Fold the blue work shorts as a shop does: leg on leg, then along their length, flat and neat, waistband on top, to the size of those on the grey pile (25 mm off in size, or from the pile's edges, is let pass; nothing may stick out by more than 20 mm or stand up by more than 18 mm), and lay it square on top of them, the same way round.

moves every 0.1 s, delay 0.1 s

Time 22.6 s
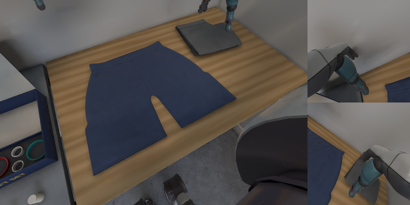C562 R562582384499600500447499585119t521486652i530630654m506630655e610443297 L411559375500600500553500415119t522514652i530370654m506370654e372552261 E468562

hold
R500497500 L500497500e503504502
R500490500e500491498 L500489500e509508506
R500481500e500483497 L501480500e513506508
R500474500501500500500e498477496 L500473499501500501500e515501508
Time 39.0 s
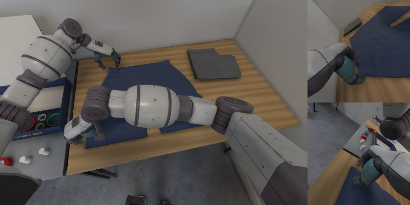C559 R432654294500600500402500480045t522527653i530591654m506593654e569614302 L438654402502600500402502480054t522479653i530405655m506405655e378610295 E510558

R500515500m500499500 L499515498t500496500i500502500m500502500
R500513500i500499500m500499500 L500513499500500499500t500499500i500501500m500501500
R501510500t500502500 L500509500
R501508500t501508499i500495499m500498499 L500508500500500499500
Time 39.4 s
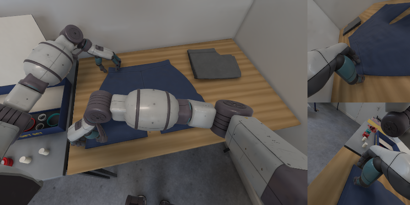C559 R432659294500600500402500480046t521525653i530591654m506592654e569616300 L438659402504600501402504480050t522477653i530406655m506407655e379612294 E510558

R500505500t500499500i500501500m500501500 L500506500
R499503499t500507499i500496500m500498500 L500504499e498499499
R499504499t501514498i500492499m500495500
Rt502517497i500489498m500494499 Lt500499500
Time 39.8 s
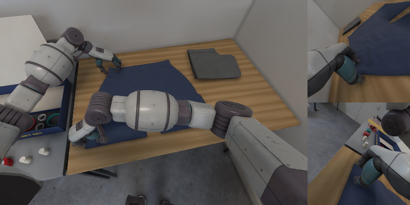C559 R432660294501600500402501480038t521530652i530586654m506590654e569617300 L438661402505600501402505480051t522478653i530406655m506407655e378612293 E510558

R500503500t502513498m500495499
Rt501505500i500498500m500497500
Rt500499501i500501501
Rt500497501i500502501
hold
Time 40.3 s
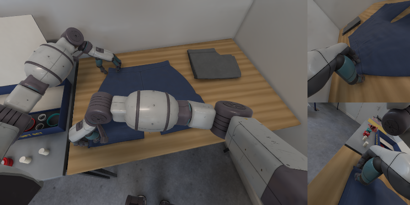C559 R432660294501600500402501480023t522540651i530580653m506584654e569617300 L438661402505600501402505480050t522477653i530406655m506407655e378612293 E510558

Rt500496502i500501501
Rt500495502i500502501m500500501 L500501501
hold
Rt500496501i501500500m500499500 L500502500
Ri500499500 L500503500t499500500
hold
Rm500499500
hold
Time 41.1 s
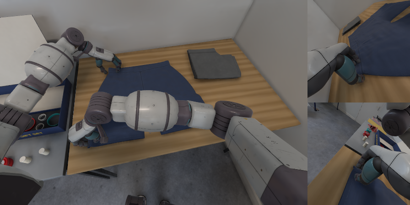C559 R431660295500600500402501480024t521538652i530582654m506583654e569617300 L438661402505600501402505479050t522477653i530406655m506407655e379612294 E510558

hold
Ri500501500 L501503501t500499500i500501500m500501500
Rt500496501 L502503501t500493499i500504499m500503499
R502503501 L503503501t501482496i500511498m500506498
Rt500497501i500499500m500499500 L503502501t501477495i500514497m500507498
R502502501t501500500 L503502501t502472492i500518496m500510497
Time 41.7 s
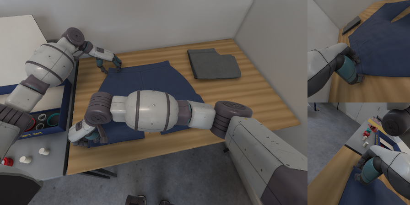C559 R432660295500600500402501480024t521538652i530582654m506583654e569617300 L438661402504600501402505479034t522467652i530413653m506411653e379613294 E510558

R502502500t501509498i500493498m500497499 L502500501t502475492i500518496m500511498
Rt502520494i500486496m500493498 L502500500t502481493i500514496m500510498
R501502500t504530489i500480493m500490496 L503500501t501488496i500511497m500508499
Rt504525490i500484495m500491497 Lt501490497i500510497m500506499
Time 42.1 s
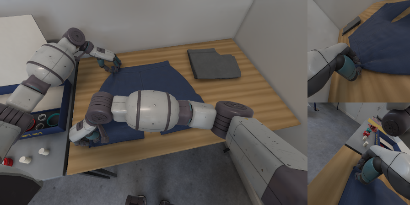C559 R432661295501600500402501480006t522549649i530572652m506578653e570617300 L439661402505600501402505480002t524447646i530426651m506422651e380613294 E510558

R501500500t503519492i499486495m500493498 L502500501t500491498i499510498m500505500
Rt503519492i499485495m500495499 L502500500t500492498
Ri499484494m500495499 L503500501t500493498m500503500
Rm500495499 L503501501t500494498i500509498m500503500
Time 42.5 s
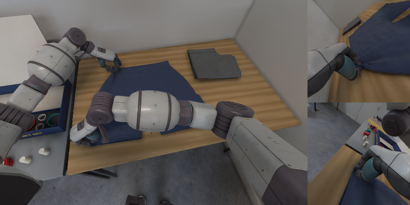C559 R433661295500600500402500480000t521554649i529572653m506572651e570617300 L440661402505600501402505480000t523447648i529427652m506427651e380613294 E510558

R501501500t504519492i500483494m500495499 L502501501t500491497i500510497m500503500
L502501501t501487495i500513496m500504499
R501501500t504520491i500482493m501494498 L502501501t502482493i500515494m500506498
R501501500t504522491i499481493m501493498 L502501501t502479491i500518493m500506498
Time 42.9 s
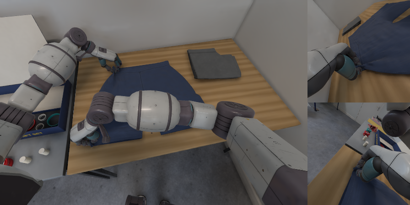C559 R433661295500600500402500480000t521554649i530572653m506571652e571617300 L442661403505600501402505480000t523448649i529428653m506429652e381613295 E510558

L502500501t502478491m500506498
R501501500t504523490i499480492 L503500501t502478490i499519493m500506498
R501501501t504524489i500478491m500492497 L503501501t502477490i499520492
Rt505525489 L502501501m501507498
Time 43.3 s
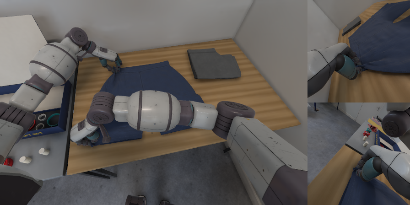C559 R433660295500600500402500480000t521554650i529572654m506570652e571617300 L443661403505600501402505480000t523447649i529427653m506431652e381613295 E510558

R501501501 L502501501i500521492
Rt504525488i499478491 Lt502476489
Rt504525488m500492497 Li500522492m500507497
Ri498477491 Li500522491
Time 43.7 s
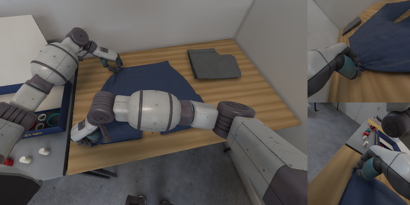C559 R433660295500600500402500480000t522554650i531572654m506569653e571617300 L443661403505600501402505480000t523447650i529428654m506432652e381613295 E510558

Rm501492496 L500501501t503475489
Rt504526487i498477490m501492496 Lt503474488i501522491
Rt505527487m501492496 Lm501507497
Li500523491
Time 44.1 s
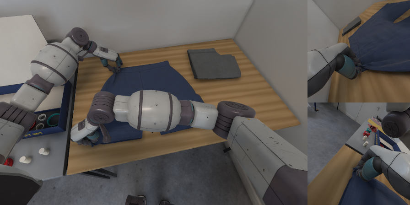C559 R433660295500600500402500480000t520554650i527571654m506568653e571617300 L443661403505600501402505480000t524447650i531428654m506433652e382613295 E510558

hold
Lt502474488m500507497
Lt502473488
L500501501i500523490
R502497501 L501498501m501507497
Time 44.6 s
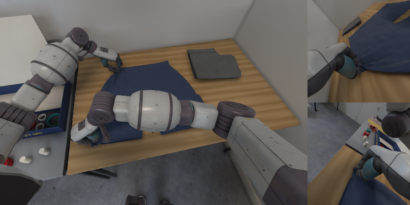C559 R433660295500600500402500480000t520554650i527571654m506568653e571617300 L443661403505600501402505480000t523447651i529428654m506433652e382613295 E510558

R504491501500500501500 L502495501500500501500t503473487
R506486502 L503492501i498524490
R508484502499500502500 L504491501500500502500m500508496
R510482502 L505490501
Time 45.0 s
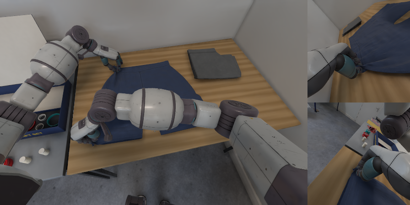C559 R436655295498600500402498480000t520554650i527571654m506568653e574615300 L444658403503600501402504480000t523447651i530428655m506434653e382612296 E510558

R511481502499500502500e513490504 L506489501499500502500t502472487
R512478503500500502500 L506488501499500502500t503472487
R513476504500500502500 L507487502499500503500
R514476503499500502500 L508488502500500503500i500525489
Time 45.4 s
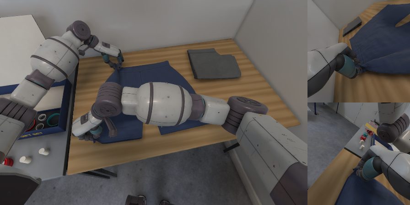C559 R441647296496600499402496480000t520554650i527571654m506568653e580611302 L447654404500600500402500480000t523447651i529428655m506434653e382611299 E510558

R514477503499500503500 L508487502500500503500m501508496
R515478504499500503500 L508487501499500503500
R515479503499500502500 L508487502t502473487i489518492
R515479504499500502500 L509489502499500502500i489516493m500509496
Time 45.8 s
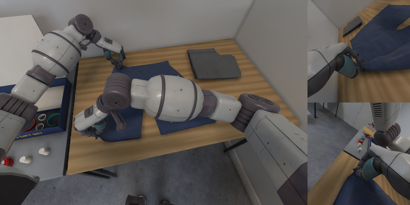C559 R445639297492600498402492480000t520554650i527571654m506568653e585609302 L449649404496600499402496480000t524446651i540434653m506434653e383609301 E510558

R515480503499500502500 L509489502499500503500t503473487i491519492
R515479503500500503500 L509488502500500503500i497523490
R515480503500500503500 L508488502500500503500
R514482503499500502500 L508490501t504472487
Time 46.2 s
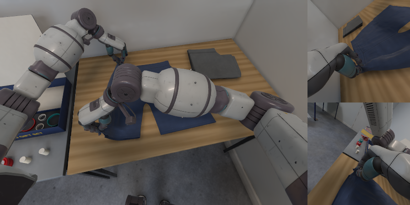C559 R452629299488599498403488480000t520554650i527571654m506568653e594605301 L453644405492600499402492480000t523446651i540435654m505434653e385607305 E510558

R513484504499500501500 L507491502499500502500i489517492m501509496
R512487503499500501500 L506494502499500502500
R510489502500500502500 L505493502t503472486i490519491
R506494501 L504495501500500501500i495522489m502511495
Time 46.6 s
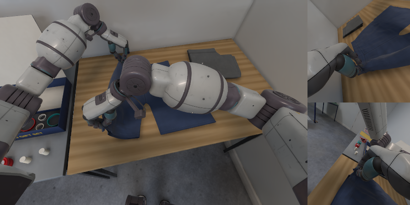C559 R457623300486599497403485480000t520554650i527571654m506568653e599603300 L456641406490599498403490480000t520445651i532432655m505432654e387605307 E510558

R502498500
R500500500 Li500524489
L499501500
hold
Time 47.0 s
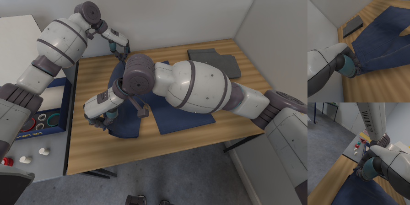C559 R458623300485599497403485480000t520554650i527571654m506568653e599603300 L456640406489599498403489480000t517445651i528431655m505431655e388605308 E510558

hold
hold
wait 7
R505496501 L502498501500500501500
R509491502499500501500 L505495501
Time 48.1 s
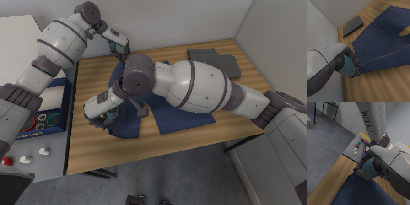C559 R458622300485599497403485480000t520554650i527571654m506568653e600602300 L456640406489599498403489480000t518445651i529431655m506431655e388605308 E510558

R514486503499500502500 L509492502500500502500
R517484503499500503500 L511491502499500503500
R521482504500500503500 L512489503499500503500
R523481505500500503500 L512488503499500503500
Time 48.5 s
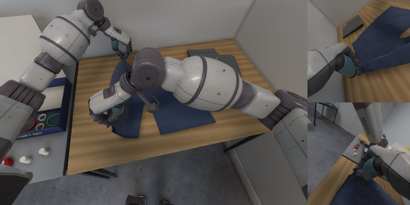C559 R465616301482598496404481480000t520554650i527571654m506568653e607600298 L460637407486599497403485480000t518445651i529431655m506431655e391603311 E510558

R524481505499500503500e524488493 L513488503500500503500
R524481505499500503500e524488491 L514489503500500504500
R526482505499500503500 L515490503499500504500
R527483505499500503500 L516488504499500503500
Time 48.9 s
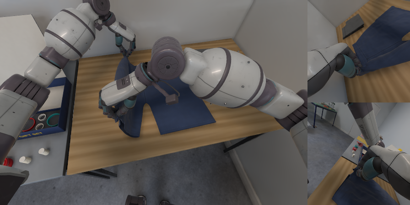C559 R475608303477597496405477480000t520554650i527571654m506568653e617595293 L465632408481598496404480480000t518445651i529431655m506431655e395601316 E510558

R528485505499500503500 L516491503499500503500
R528486506499500502500 L517492503500500503500
R529487507499500502500 L517492504500500503500
R531490507499500503500 L517493504500500504500
